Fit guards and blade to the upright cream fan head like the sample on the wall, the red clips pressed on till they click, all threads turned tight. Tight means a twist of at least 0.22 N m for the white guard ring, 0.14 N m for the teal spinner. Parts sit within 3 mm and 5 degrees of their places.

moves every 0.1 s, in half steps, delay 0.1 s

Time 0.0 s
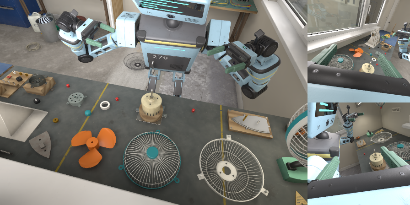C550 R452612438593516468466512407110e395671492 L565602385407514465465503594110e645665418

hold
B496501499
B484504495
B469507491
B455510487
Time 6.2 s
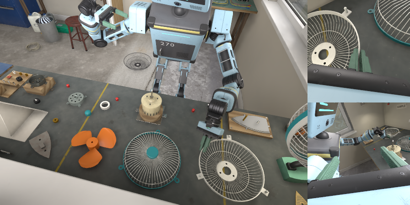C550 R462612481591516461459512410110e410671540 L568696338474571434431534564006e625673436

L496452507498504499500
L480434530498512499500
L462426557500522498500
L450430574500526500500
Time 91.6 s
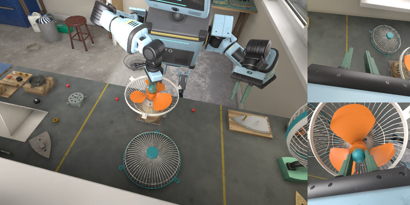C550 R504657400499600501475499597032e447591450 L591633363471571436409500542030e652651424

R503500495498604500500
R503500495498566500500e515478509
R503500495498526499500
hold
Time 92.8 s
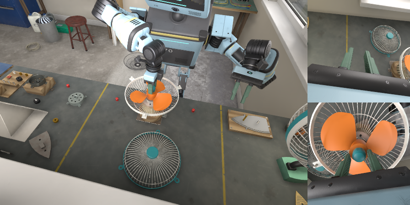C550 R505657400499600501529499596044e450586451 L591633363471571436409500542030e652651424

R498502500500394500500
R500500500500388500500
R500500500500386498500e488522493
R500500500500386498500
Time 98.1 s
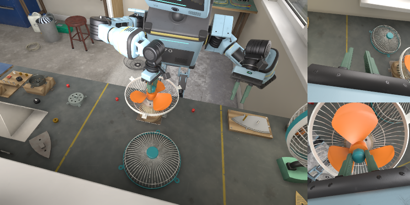C550 R505658400499600500435500424032e443603445 L591633363471571436409500542030e652651424

R505498495500614498500
R505498495500612498500e510476506
R505498495498612499500
R505498495498614499500
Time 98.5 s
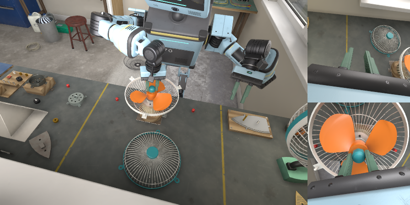C550 R505658400499600501400499495032e444599447 L591633363471571436409500542030e652651424

R505498495498612499500
R502498493500614498500
R502498493500612498500e513472509
R502498493498612500500
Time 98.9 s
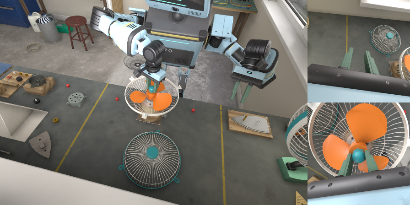C550 R505658400499600501430498571032e446595448 L591633363471571436409500542030e652651424

R503498495498612500500
R501498496498614500500
R501498496500606500500
R501498496500568500500
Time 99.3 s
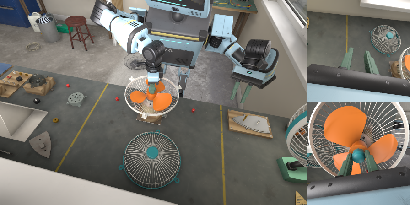C550 R504658400499600501504499600032e448589450 L591633363471571436409500542030e652652424

R501498496498526500500
hold
hold
R501498496500498500512
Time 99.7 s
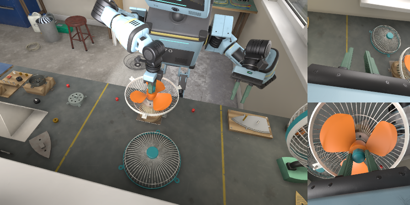C550 R504658400499600501534499594032e449587451 L591633363471571436409500542030e652652424

hold
hold
hold
R500500500498494500500
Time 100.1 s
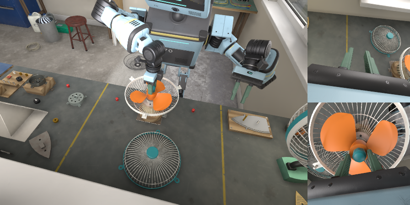C550 R505658400499600501534499594044e450587451 L591633362471571436409500542030e652651424

R500500502498458499500
R500500502500418498500
R498502500500398500500e488520493
R498502500500396502500
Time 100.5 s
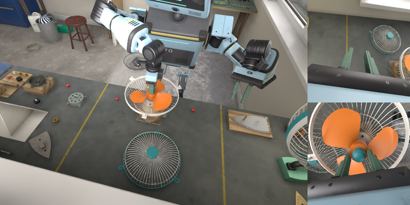C550 R505658400500600500504500600044e448589450 L591633363471571436409500542030e652652424

R500500500500396500500
R500500500500394500500
R500500500500396500500
R500500500498394500500
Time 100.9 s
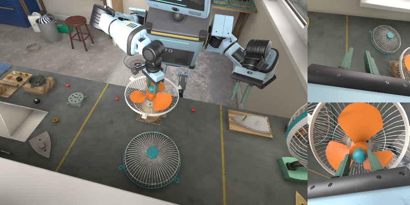C550 R505658400500600501433499574044e445594448 L591633362471571436409500542030e652651424

R500500500498394500500e492520494
R500500500500394500500
R500500500500394500500
R498502500500394500500e495518495
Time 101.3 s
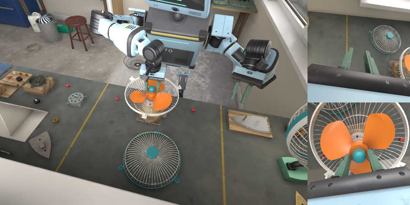C550 R505658400499600501400499506044e444599447 L591633363471571436409500542030e652651424

R498500500500394500500
R500500500500394500500
R500500500500394500500
R500500500500394500500e497512497
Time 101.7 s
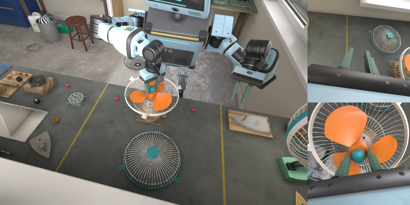C550 R505658400499600501425500434044e443603446 L591633363471571436409500542030e652652424

R500500500500394500500
R500500500500394500500
R500502500500392500500
R500500498500394498500
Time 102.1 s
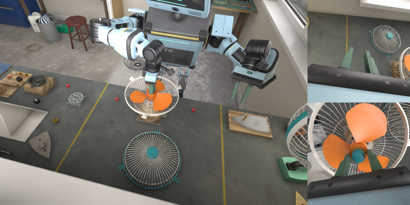C550 R505658400499600501493501400044e442607444 L591633363471571436409500542030e652651424

R500500500500394500500e498510499
R500500500498396500500
R500500502500394500500
R500500500500394500500
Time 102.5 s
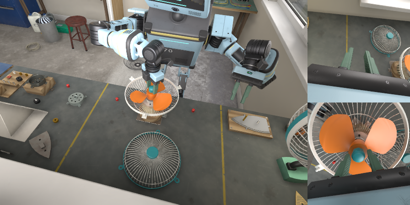C550 R505658400499600500566501425044e442610444 L591633362471571436409500542030e652651424

R500500500500394500500
R500502500500402500500e501506498
R500500500500438500500
R500498500500478500500
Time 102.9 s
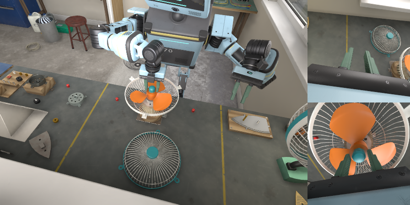C550 R505658400499600501600501491044e442613443 L591633362471571436409500542030e652652424

R500500500500496500500
hold
hold
R500500500500500500480
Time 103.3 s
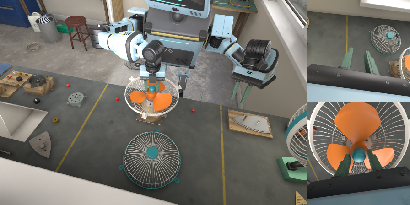C550 R505658400500600501600500501044e442613443 L591633362471571436409500542030e652652424

hold
hold
hold
R498500500500508500500
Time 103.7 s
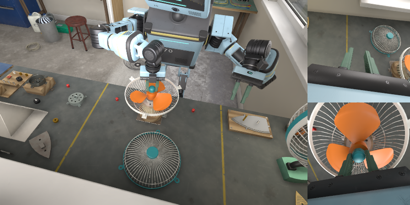C550 R505658400500600501600500502032e442613443 L591633362471571436409500542030e652652424

R498500500500542500500
R498500500500580500490
R500500502500598500500
R500500502500602500500
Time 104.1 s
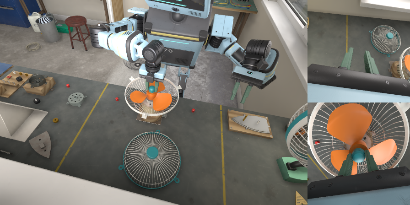C550 R505658400500600500593500464032e442612443 L591633362471571436409500542030e652652424

R500500502500602500500e501484504
R502500501500602500500
R502500501500602500500
R504500501500600498500
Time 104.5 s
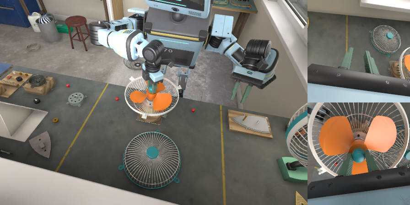C550 R504658400499600500543500410032e442610444 L591633362471571436409500542030e652651424

R504500501500602498500e501480506
R504500501500602498500
R506500501500602498500
R506500499500600498500
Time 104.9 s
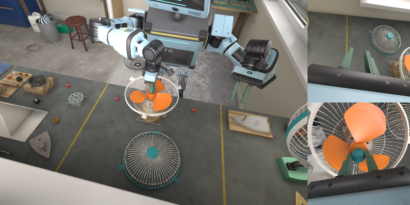C550 R504658400499600500470500405032e442606445 L591633363471571436409500542030e652651424

R506500499500602498500
R507500496500604498500e509478504
R504500499500604500490
R502500501500596500500
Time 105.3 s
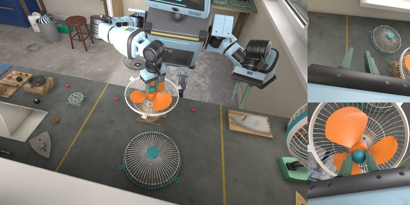C550 R505658399499600500414499449033e443603446 L591634362471571436409500542030e652652424

R503498503500562498500
hold
R505498503500506500500
hold
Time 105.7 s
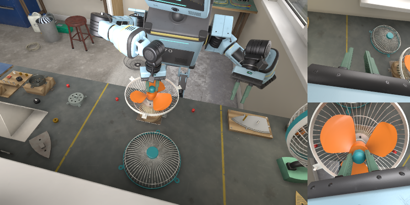C550 R505658400499600500401499483033e443601446 L591633362471571436409500542030e652652424

hold
hold
R504498501500546500500
R504498501500592500500
R502498501500608498500e508474508
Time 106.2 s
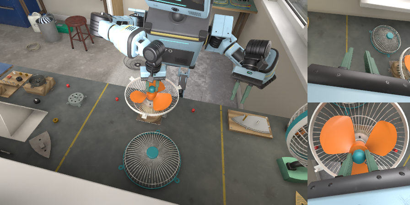C550 R505658400499600500400499496033e444600446 L591633362471571436409500542030e652651424

R504498501500612498500
R504498501500614500500
R504498499500606500500
R503500497500568500500
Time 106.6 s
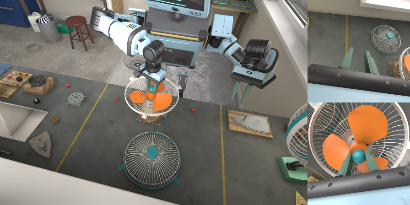C550 R504658400498600500427499568034e445595448 L591633363471571436409500542030e652652424

R503500497500528498500
hold
hold
R503500497500502500512 L502500500500500500540
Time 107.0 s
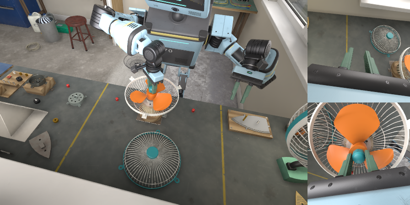C550 R504658400498600501450498587032e446594449 L591633363471571436409500542030e652652424

L502500500500500500540
L502500500500500500540
hold
L498500500
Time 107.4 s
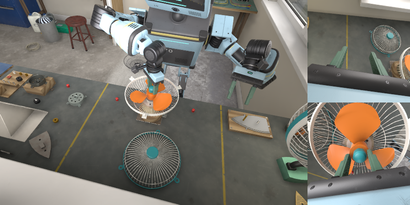C550 R505658400498600501451498587044e447594448 L591633362471571436409500542067e652651424

hold
R500496500 L496502499
R500476500 L480508493500504500500
R494452499498498500500 L459518485500508500500
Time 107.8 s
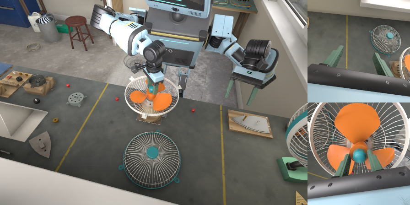C550 R505658400498600501451498587044e447594448 L591634362471571436409500542078e652652424

R465440498492484510500 L434530475500512500500
R430442499486466520500e466480531 L414536470498514500500
R403454499480456526500e442494539 L406540468498516500500
R391468500478454526500e422512544 L404542468498518500500
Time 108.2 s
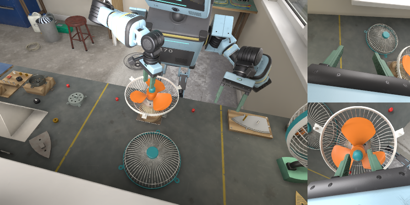C550 R498647400491599495441499581044e443589453 L578639358466571438413500549078e644655419

R388476499475454525500e414520552 L406540468498518500500
R390480496472454521500e410532559 L407540467498516500500
R394482497472454519500e408542568 L407542467498516500500
R397484499471456517500e413548575 L406542468500518502500
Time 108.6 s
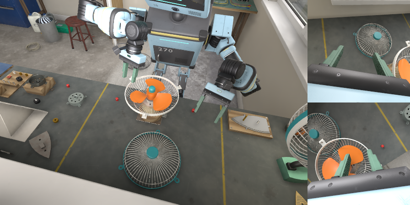C550 R474641399480594472417499556044e425593464 L558648351458570443420501560078e631658414

R401484498470456513500e415560583 L406542468500518502500
R406484496471458509500e425562588 L408542469498516500500
R409484498471460507500 L407544467498516500500
R415484498473462507500 L410548469499516502500
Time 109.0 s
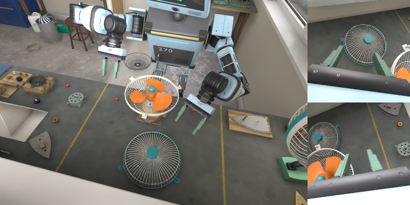C550 R453637399485583447403499526044e407605482 L538658344451570448428501569078e617660411

R432488498476468504500 L414550470499516502500
R448490498482476502500 L421554472498516500500
R471494499490486500500 L441548479498514500500
L466538488499510502500
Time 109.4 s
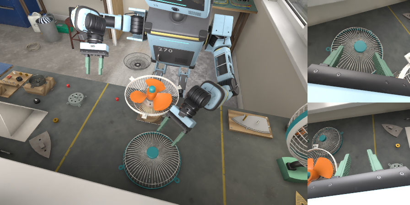C550 R438635398497573431400499503044e399615499 L519669337445570454437501578078e602661410

L486524493
L497508497500500500500
L500500500
hold
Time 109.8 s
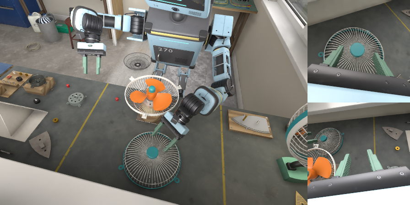C550 R437634398499572430400499500044e398616500 L514674335442569456441501580078e598661410

L500504500
L490520494
L480538486
L473552482
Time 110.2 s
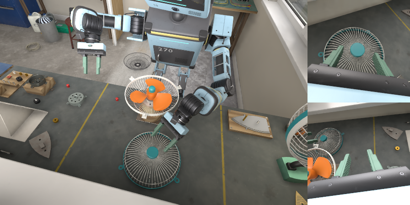C550 R437634398499572430400499501044e398616500 L514676335443569456440501580078e597662410

L472556480
L477548483
L485532487
L492516494
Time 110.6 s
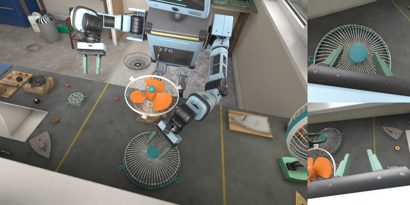C550 R437635398499572430400499501044e398616500 L508687331443569456440501580078e590663411

hold
hold
L500500500
L500500500500500500460
L500500500500502500460
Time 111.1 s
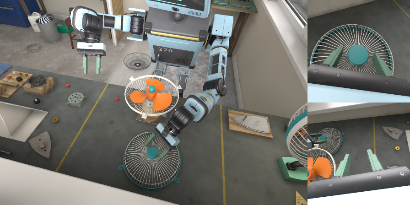C550 R437635398499572430400499501044e399616500 L507689330443569456440501580078e589663412

L500500500500502500460
L500500500500500500460
L500500500500500500490
L500500500500500500490
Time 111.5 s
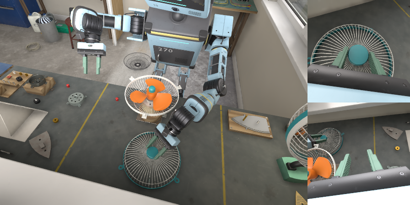C550 R437635398499572430400499501044e398616500 L507689330442569457441501581053e589663412

L500496500500500500490
L504480499
L511458495500502500500
L540448488500510502500
L569446479500518502500
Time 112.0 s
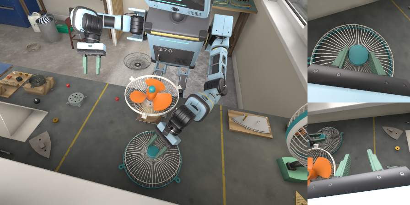C550 R437635398499572430400499501044e398616500 L508685330442570457441501581053e590661411

L581440476500522500500
L575426478500524500500
L560416483500524500500
L550408486500524500500
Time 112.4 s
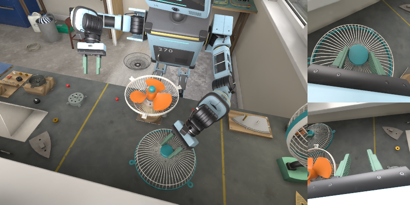C550 R437635398499572430400499501044e399616500 L523672326436569467454500589053e597653407

L535400491500522500500
L524396496500522500500
L512402507498522500500
L504410516498520500500
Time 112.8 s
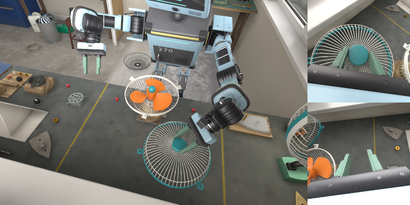C550 R437635398499572430400499501044e398616500 L532651323431569479471500596053e595635405

L496414534500520500500
L485418557500522500500
L475434576500522500500e516518496
L469452590500524500500
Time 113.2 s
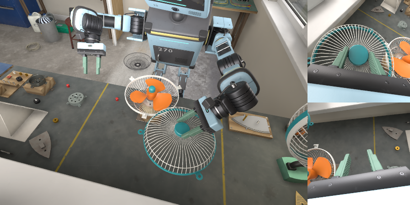C550 R437635398499572430400499501044e398616500 L531633331428569490486500599053e592622405

L465470599500524500500
L462482604500524500500
L462492604502524501500
L460498605502524501500
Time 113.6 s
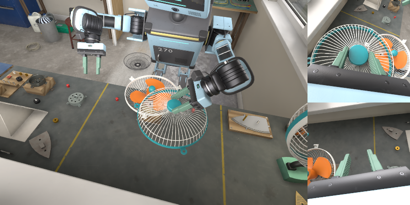C550 R437635398499572430400499501044e398616500 L523625351428569502503501600053e596630404

L458502605502524500500
L456504607500524500500
L458506607500524502500
L460510607502524501500e477538508
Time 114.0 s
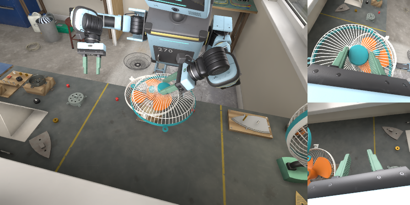C550 R437635398499572430400499501044e398616500 L514625373429569515521500598053e594638405

L461520602502524500500e471538509
L463530593500524500500e472540511
L474538568500518500500
L488542536
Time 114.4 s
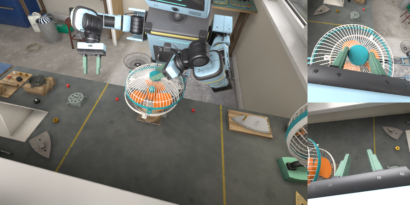C550 R437635398499572430400499501044e399616500 L506629395433569527538500593053e589646407

L497536511502504500500
hold
L500502500
hold
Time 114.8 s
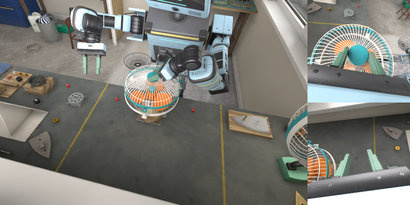C550 R437635398499572430400499501044e398616500 L504636399434569531542499591053e589651408

hold
L500508500
L500522500499500502500
L500532500
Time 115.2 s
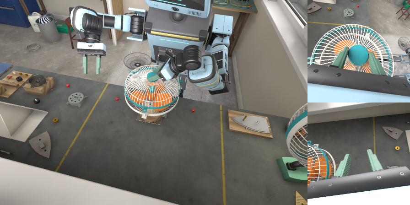C550 R437635398499572430400499501044e398616500 L504636399434569531542499591053e589652408

L502530500
L500526500
L500520500
L500518502
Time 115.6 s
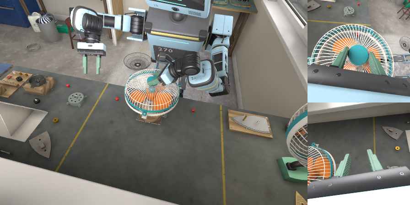C550 R437635398499572430400499501044e398616500 L504643399434569530542500591053e591657409

L500516500
L500510500
L500504500
hold
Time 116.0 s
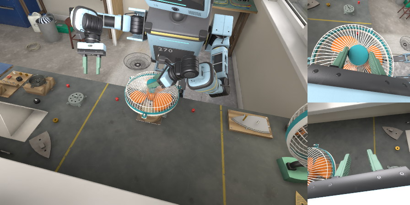C550 R437635398499572430400499501044e398616500 L504646400434569530542500591053e592659410

hold
R500500500500500500496 L500502500500500500515
hold
L500502500
hold
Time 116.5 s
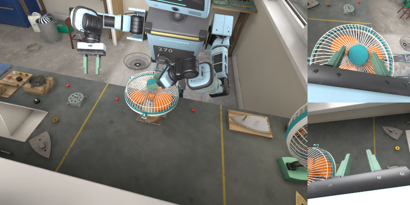C550 R437635398499572430400499501040e398616500 L504646400434569530542500591068e592659410

R500504500 L500496500500498500500
R501524494504498501500 L504476499500496500500
R502548489510498500500 L513458493500490500500
R506574492516496500500 L535458481500478500500
